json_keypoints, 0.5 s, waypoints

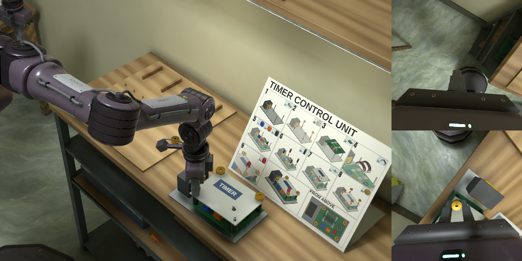R 247 -574 88, 0 0 -100, 91 40 0, 23. L 554 248 136, 0 0 -100, 0 -100 0, 0. Base. Camera -771 -1091 1307, 67 34 -66, 45 -89 0
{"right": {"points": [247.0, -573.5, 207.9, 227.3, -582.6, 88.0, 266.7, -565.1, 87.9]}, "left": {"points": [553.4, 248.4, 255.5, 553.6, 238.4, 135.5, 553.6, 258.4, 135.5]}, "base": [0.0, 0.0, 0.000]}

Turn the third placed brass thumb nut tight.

{"right": {"points": [247.9, -573.9, 207.9, 239.8, -567.5, 88.0, 255.3, -580.2, 87.9]}, "left": {"points": [553.2, 248.4, 255.5, 553.3, 238.2, 135.5, 553.4, 258.3, 135.5]}}
